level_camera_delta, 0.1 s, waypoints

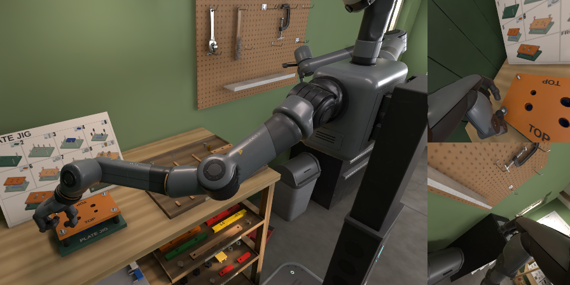R 485 390 1393, 30 93 21, 27 -29 92, 96, tips 17 -13 122, 29 106 123, 6 107 125, -18 107 121. L -437 595 550, 0 100 -1, 100 0 8, 11, tips 18 -27 107, 26 -65 108, 6 -44 74, -13 -40 65. Base. Camera 687, 1 49 87, 100 -1 0

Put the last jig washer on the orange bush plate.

R500500500500500500500t500500500i500500500m500500500r500500500 L515478530501500500500t500500501i500499501m500500502r500500502 B500500500
